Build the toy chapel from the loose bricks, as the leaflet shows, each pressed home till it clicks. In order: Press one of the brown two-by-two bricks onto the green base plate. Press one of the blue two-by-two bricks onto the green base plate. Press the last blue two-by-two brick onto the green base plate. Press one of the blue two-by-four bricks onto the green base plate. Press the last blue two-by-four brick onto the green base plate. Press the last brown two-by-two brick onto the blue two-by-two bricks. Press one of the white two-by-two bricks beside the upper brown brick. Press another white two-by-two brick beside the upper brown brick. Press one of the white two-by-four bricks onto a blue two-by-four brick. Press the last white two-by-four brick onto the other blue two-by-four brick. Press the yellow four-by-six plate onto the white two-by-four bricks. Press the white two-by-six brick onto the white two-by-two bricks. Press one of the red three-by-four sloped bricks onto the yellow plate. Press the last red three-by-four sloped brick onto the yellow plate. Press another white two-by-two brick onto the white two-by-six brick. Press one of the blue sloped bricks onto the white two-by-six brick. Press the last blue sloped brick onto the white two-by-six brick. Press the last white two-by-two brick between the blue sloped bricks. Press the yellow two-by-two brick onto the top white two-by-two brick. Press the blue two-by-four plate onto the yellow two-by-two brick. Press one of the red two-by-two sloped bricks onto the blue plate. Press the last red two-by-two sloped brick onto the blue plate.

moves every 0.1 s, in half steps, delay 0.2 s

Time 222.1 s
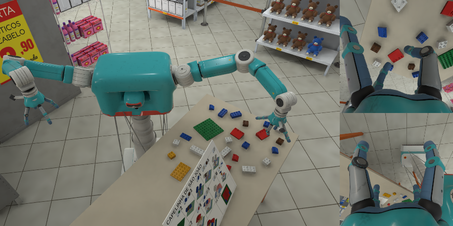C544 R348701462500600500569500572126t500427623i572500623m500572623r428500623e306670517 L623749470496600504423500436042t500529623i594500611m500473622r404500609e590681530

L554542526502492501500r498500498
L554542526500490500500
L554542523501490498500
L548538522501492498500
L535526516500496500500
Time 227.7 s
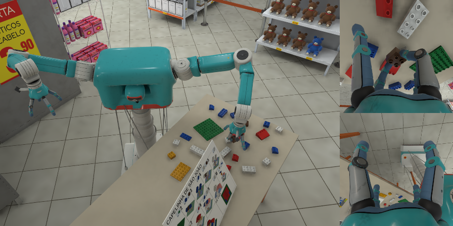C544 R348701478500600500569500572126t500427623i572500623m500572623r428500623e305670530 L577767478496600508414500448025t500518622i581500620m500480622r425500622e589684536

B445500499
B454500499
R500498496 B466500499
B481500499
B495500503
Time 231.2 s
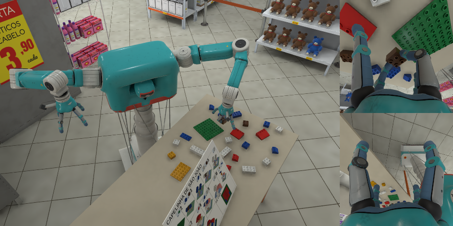C544 R386701452500600500540500592126t500427623i572500623m500572623r428500623e327669489 L565767508494600507423500436025t500518622i581500620m500480622r425500622e593688570

L461504476499506502500
L481508489
L494512499
L499508502
hold
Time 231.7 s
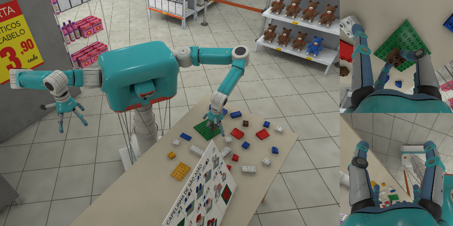C544 R386701452500600500540500592126t500427623i572500623m500572623r428500623e327670489 L552768499495600507419500442025t500518622i581500620m500480622r425500622e591690554

hold
L499512502501504498500
L497528501501506498500
L497528501501504498500
L499518502
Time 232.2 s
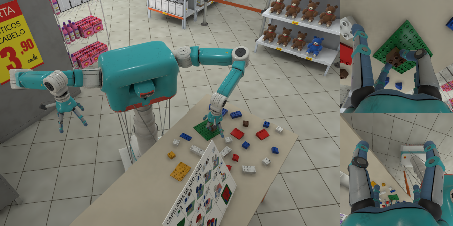C544 R386701452500600500540500592126t500427623i572500623m500572623r428500623e327670489 L552771500495600507418500443025t500518622i581500620m500480622r425500622e591691553

L501510503
L501506503
L500502500
L498500499
L500498500
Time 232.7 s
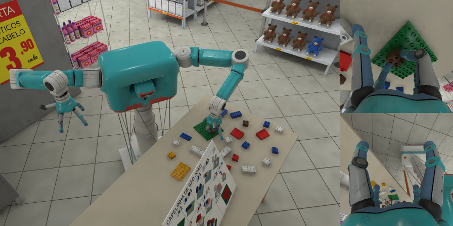C544 R386701452500600500540500592126t500427623i572500623m500572623r428500623e327670489 L552776500496600508417501444025t500518622i581500620m500480622r425500622e590694552

L502500501
L502502501
L501506503
L500512504
L500518504502500501500
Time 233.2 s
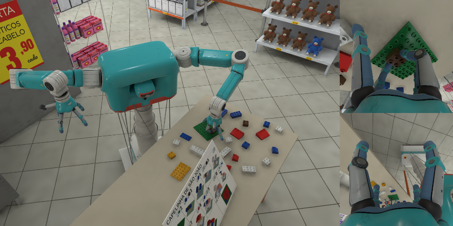C544 R386701452500600500540500592126t500427623i572500623m500572623r428500623e327670489 L552776499496600507417501444025t500518622i581500620m500480622r425500622e590694552

L500522504
L500520504t500477486
L501520505503500499500t500476485m500535476
hold
hold
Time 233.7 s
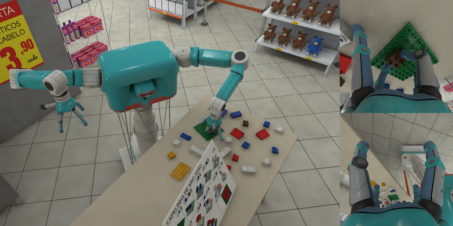C544 R386701452500600500540500592126t500427623i572500623m500572623r428500623e327670489 L552777499496600507417500444024t500518621i581500620m500480622r425500622e590695551

L500510504t500487494i502500499m500520491
L501502503500500500500t500501500i501500500m500501500
L499498502t500501500m500499500
L499494502t500502500m500498500
L499492502i499500500
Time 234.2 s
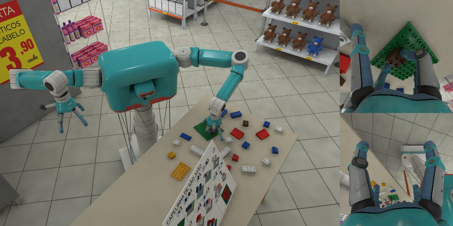C544 R386701452500600500540500592126t500427623i572500623m500572623r428500623e327670489 L552777499496600508417501444027t500520622i582500620m500479622r425500622e590695551

L500490500t500501500i501500500r499500499
L500480500t500501500i502500499r497500499
L507466497t500504500i503500498m500497500r496500498e498478503
L524464487498496499500t500505501i508500495m500496501r489500494
L547470472497492498500t500505501i509500494m500496501r487500492
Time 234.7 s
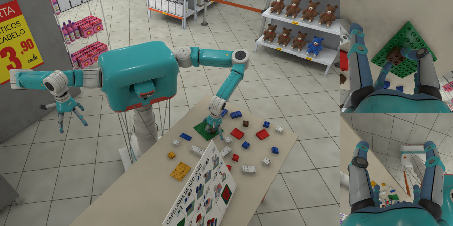C544 R386701452500600500540500592126t500427623i572500623m500572623r428500623e327670489 L552774499496600508417501444031t500522622i583500619m500477622r423500621e590694552

L575482454497490498500t500504501i508500494m500497501r486500491
L598492442495486497500r490500493
L605498438495486497500i506500495m500498500r493500495
L605496438495486497500i506500495
L602496440495486497500r498500498
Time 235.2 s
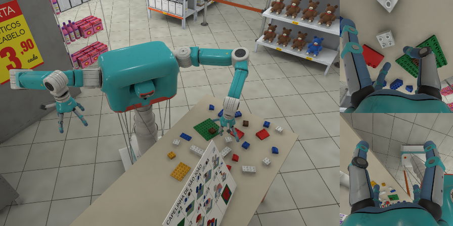C544 R386701452500600500540500592126t500427623i572500623m500572623r428500623e327670489 L571770488497600504423501437042t500528623i591500613m500473623r407500611e590692553

L594496445496486495500
L571498459496488495500
L543498475
L521496489
L505496499498498499500
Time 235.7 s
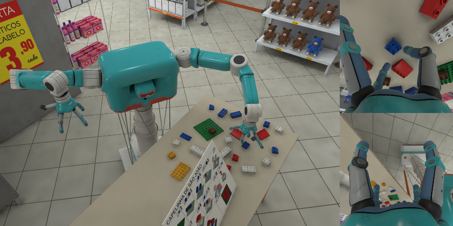C544 R386701452500600500540500592126t500427623i572500623m500572623r428500623e327670489 L594770474500600501430500428043t500528623i596500609m500471623r404500609e588697544

hold
hold
L497508501500502500500
L496520500500504500500
L497528498
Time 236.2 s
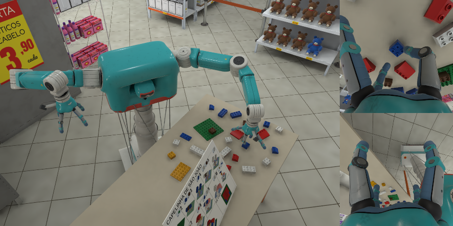C544 R386701452500600500540500592126t500427623i572500623m500572623r428500623e327670489 L596770474500600500431500428043t500528623i596500609m500471623r404500609e587697543

L498530499
L499526502
L499518502t500496500m500504500
L500508500t500495500
L500504500t500495500m500504500
